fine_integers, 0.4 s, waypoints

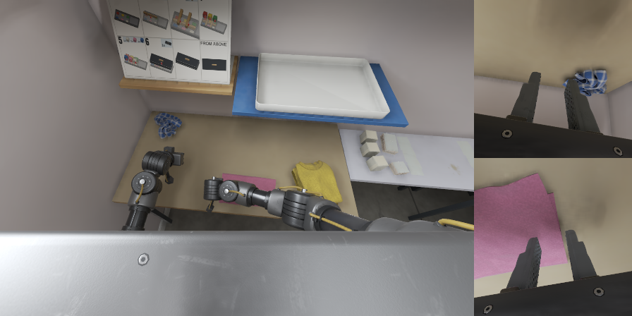R 428 77 793, 38 -5 -92, 11 99 -1, 30. L 543 278 910, 63 0 -77, 8 99 7, 30. Base. Head 0 60. Camera 117 1 1620, 50 0 -87, 0 -100 0
42814,7654,79265,1523,27407,-442,3049,54316,27770,91005,1217,24547,480,2992,0,0,0,11,10475

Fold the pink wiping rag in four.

43258,7609,77528,1600,27487,-769,3049,54331,27718,91013,1220,24547,483,2992,-9,0,-1,11,10473
